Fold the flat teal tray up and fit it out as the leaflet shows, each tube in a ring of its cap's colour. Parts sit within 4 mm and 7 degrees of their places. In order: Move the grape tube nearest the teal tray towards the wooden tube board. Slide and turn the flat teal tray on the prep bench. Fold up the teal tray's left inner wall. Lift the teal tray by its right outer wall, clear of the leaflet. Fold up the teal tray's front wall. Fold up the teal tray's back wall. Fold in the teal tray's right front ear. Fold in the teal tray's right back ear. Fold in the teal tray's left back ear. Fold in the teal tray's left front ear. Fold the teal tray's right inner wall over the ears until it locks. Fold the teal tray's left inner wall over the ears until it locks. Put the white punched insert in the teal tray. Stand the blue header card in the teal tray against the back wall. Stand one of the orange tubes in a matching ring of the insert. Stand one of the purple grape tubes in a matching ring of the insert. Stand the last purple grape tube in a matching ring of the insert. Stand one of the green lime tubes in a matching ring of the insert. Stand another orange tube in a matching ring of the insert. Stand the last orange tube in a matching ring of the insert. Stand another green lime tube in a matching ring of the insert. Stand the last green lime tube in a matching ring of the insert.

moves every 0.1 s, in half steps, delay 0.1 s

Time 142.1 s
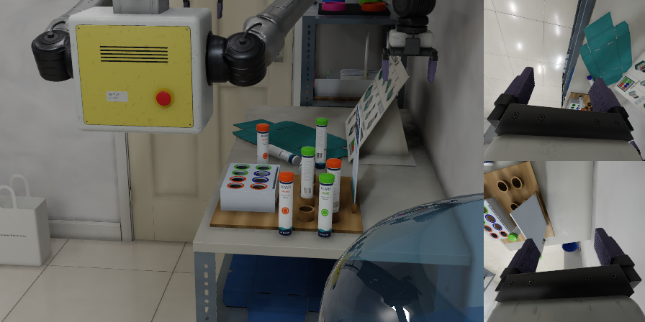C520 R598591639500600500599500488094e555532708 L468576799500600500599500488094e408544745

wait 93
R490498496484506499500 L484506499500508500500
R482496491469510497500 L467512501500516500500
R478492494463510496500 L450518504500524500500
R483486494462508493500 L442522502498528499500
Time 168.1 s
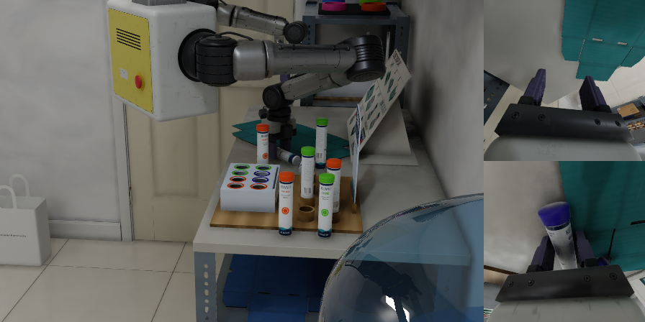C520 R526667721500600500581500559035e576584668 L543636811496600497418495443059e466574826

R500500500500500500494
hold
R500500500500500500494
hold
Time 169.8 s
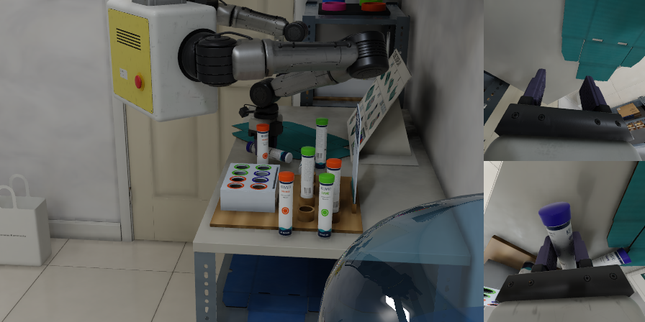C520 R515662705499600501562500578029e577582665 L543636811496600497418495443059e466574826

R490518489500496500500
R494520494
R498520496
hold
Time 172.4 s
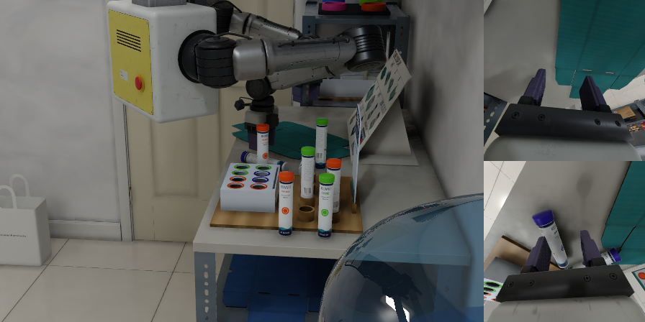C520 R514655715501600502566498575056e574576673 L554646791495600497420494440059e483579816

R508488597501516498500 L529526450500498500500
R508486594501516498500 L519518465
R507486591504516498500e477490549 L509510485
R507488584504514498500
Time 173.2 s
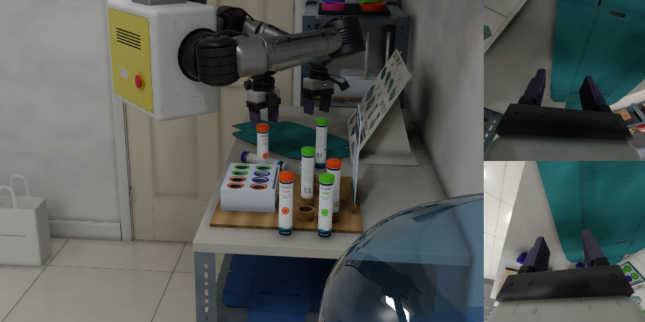C520 R517651748504600503579495561057e566575691 L560651782495600497421495439059e489582811

hold
hold
hold
hold
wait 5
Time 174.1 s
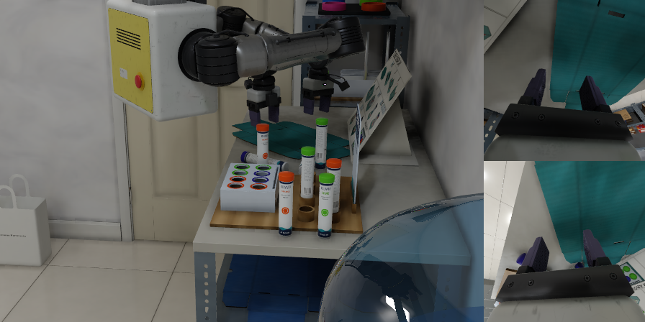C520 R517651749504600503579495561060e566575691 L560651782496600497421495440059e488582811

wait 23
R509512489 L496514507
R518526478 L491530511498498499500
R519540474 L491544511
R515548479 L493550507
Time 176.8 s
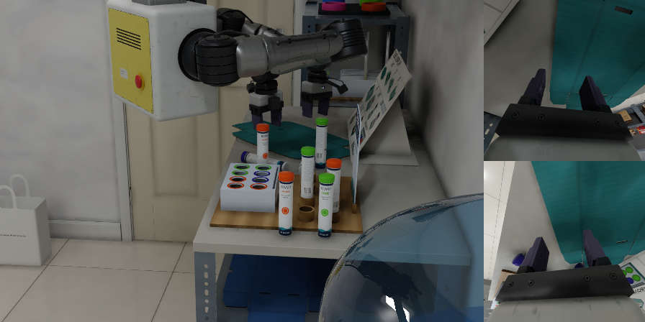C520 R520656745504600503579495561060e568578688 L559656783496600496421494439059e487586812

R510550487 L497548505e503520495
R505548496 L499544502
R500538500 L500532500
R498528499 L498524499
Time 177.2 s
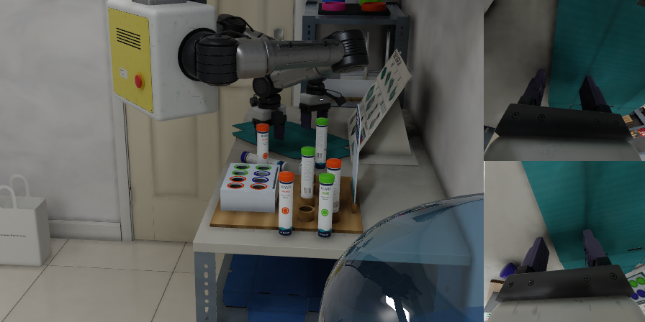C520 R521666743504600503579495561060e568585687 L558666784496600496421494439059e488590810

R500520500 L500520500
R502518501 L502518501
hold
R500508500
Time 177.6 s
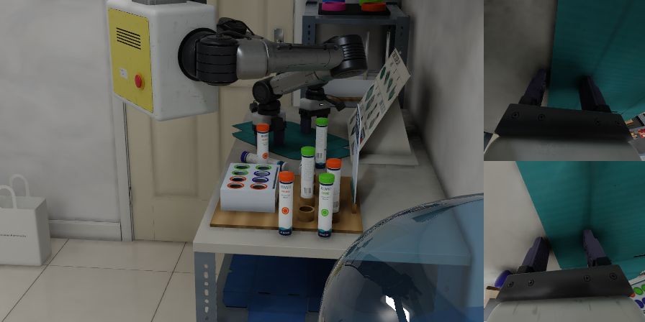C520 R521668743504600503579495561060e568587687 L558668784496600497421495439058e488592810

hold
hold
hold
hold
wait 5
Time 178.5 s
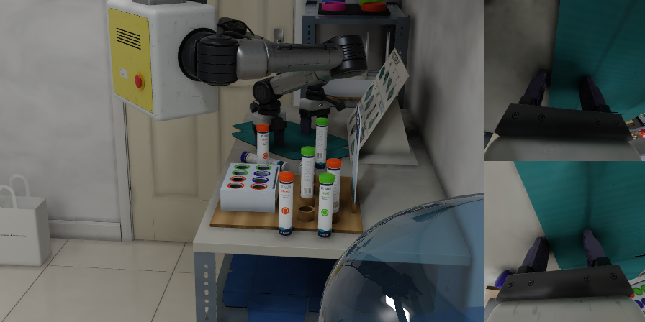C520 R521668744504600503579495561060e568587687 L558668784496600497421495439058e488592810

hold
hold
hold
hold
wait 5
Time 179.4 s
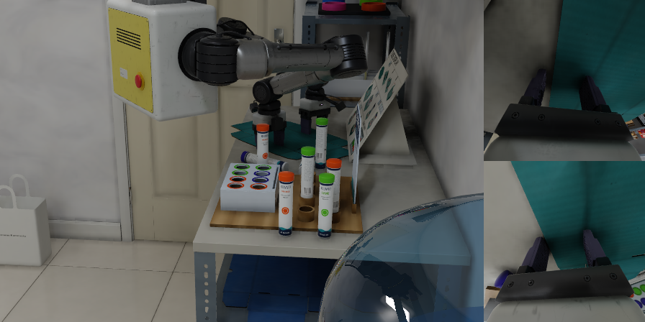C520 R521668744504600503579495561060e568587687 L558668784496600497421495439058e488592810

hold
hold
hold
hold
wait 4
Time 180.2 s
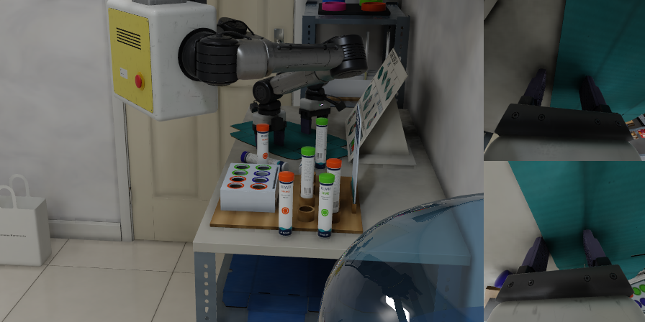C520 R521668744504600503579495561060e568587687 L559668784496600497421495439059e488592810

hold
hold
hold
hold
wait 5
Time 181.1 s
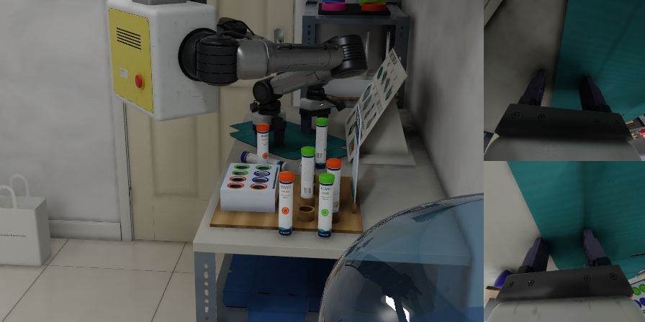C520 R521668744504600503579495561060e568587687 L559668784496600497421495439059e488592810

R503506502 L490506494
R507504507 L485504491
R511504512 L481504488500502500500
R510502514 L482502491
R501502517e495492511 L481500500
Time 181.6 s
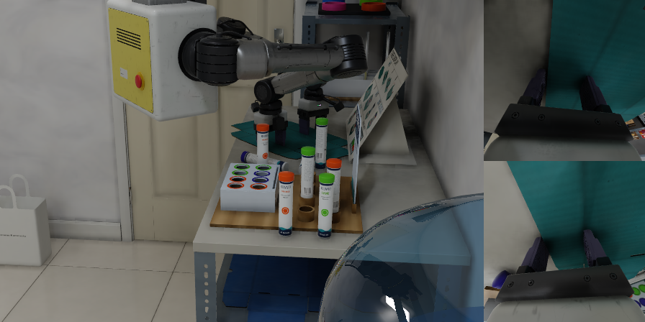C520 R522668745504600503579496561062e568587688 L557668783497600497420496439061e487592811

R493500526 L478500510
R488500535 L475500517e483492516
R487500537504504498500 L474500519498502503500
R488500538 L478500517498504503500
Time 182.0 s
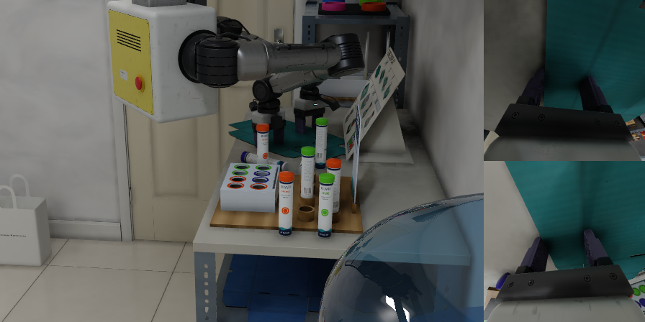C520 R519668749503600502579496561063e565587693 L553668787497600498421497439062e483590815

R491500537502506497500 L481502516498506503500
R492500540501506498500 L482502517496506502508
R495500539501508498500 L487502518496508502500
R499500539502512497500 L495502511498512503500
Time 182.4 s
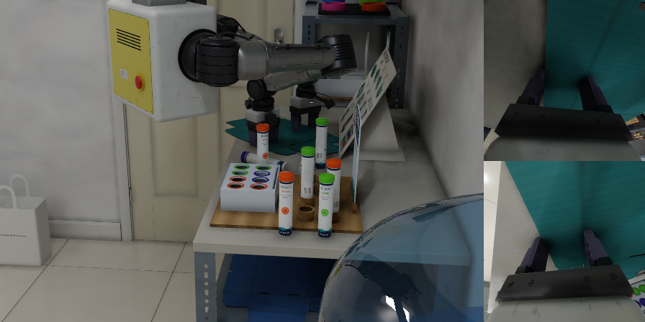C520 R515668756503600502581496558063e561588698 L551668792497600497419496442062e480590817

R501500540504518498500 L504502505498518503500
R499500544504526498500 L511502497498526503500
R498502546502532497500 L514502492498534503500
R494502543502536497500 L513502482499538502500
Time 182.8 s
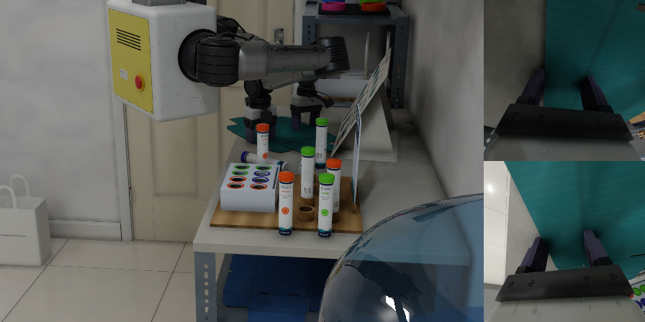C520 R513668763504600502589496546063e557591703 L554668794497600498411496454063e482591815

R496500537501538498500 L509504475499538502500
R496500533501538498500 L506504468498540503500e519498484
R498502529502540497500 L505502465500540504500
R501502529502538497500e482500517 L503502464500538504500
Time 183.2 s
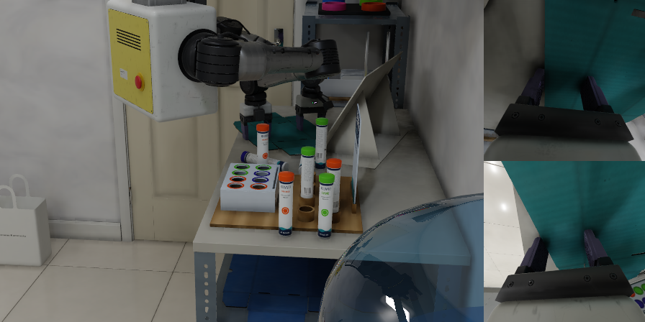C520 R510668771504600501598496521063e552593708 L557668790497600499402497479063e486591812

R506502525499536497500 L499504467500536504500
R506500520499530497500 L497502470500530504500
R506500513502524497500 L494502472498524503500
R509502501500520496500 L492502471499520502500
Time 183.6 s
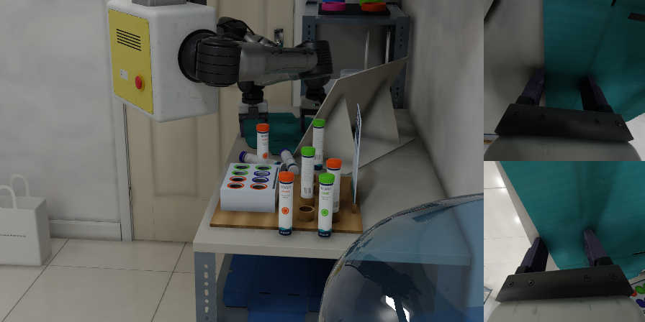C520 R508668775504600500600496499063e549594711 L559668784496600500400496501063e489592809

R510502492499516497500 L491502469501516503500
R509502485499512497500 L489502468500512504500
R507502481499510497500 L490502470500508504500
R498500487499506497506 L499502478
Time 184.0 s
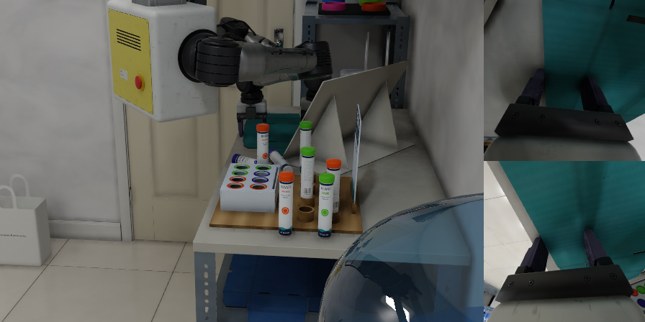C520 R508668774504600500599496491063e549594710 L558668778496600500401496510063e490592808

R491498495 L510498487
R492488497501502503500 L511494493499504502500
R499480494503502507510 L510488499499502497460e504490498
R518482486504500505500 L511486502499500494460e502486501
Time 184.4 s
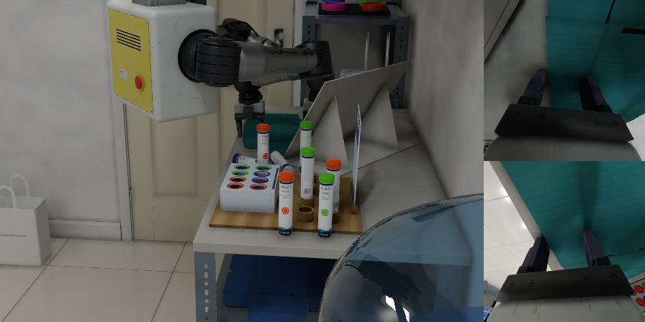C520 R506666772504600500599497488059e551593710 L560667775495600500401495512060e492591806

R534490476506500501500 L513486501499500494460
R540496470509500501500 L521492501500500496500
R541498469509500501495 L526496500499500497460
R543498468509500501500e536488457 L528500501501500498460
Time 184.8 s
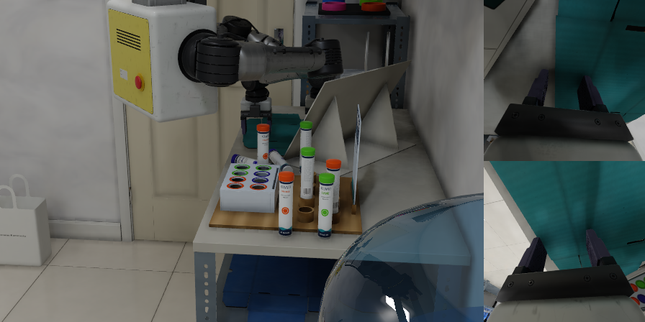C520 R513664767502600506599499488070e559591701 L564665776499600500401499512043e494591805

R542498470507500500500 L525500501501500498462
R541498471507500500500 L522502502
R536500473507500500500 L518502502
R527502475504500500500 L513502498
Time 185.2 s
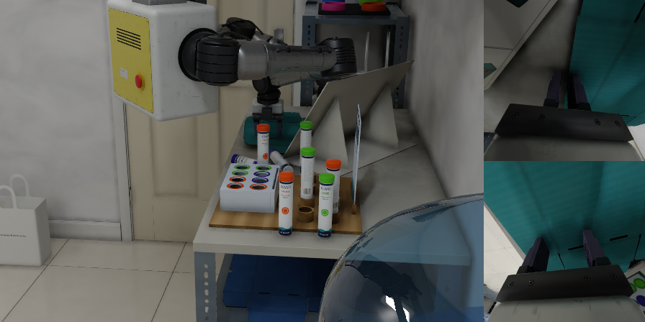C520 R522663761502599512599499488059e566589692 L569665777500600500401500512007e496592801

R519504481503500502500 L510502499
R510512492502500501500 L504510500
R505522496 L500518500
R502530497 L499524497
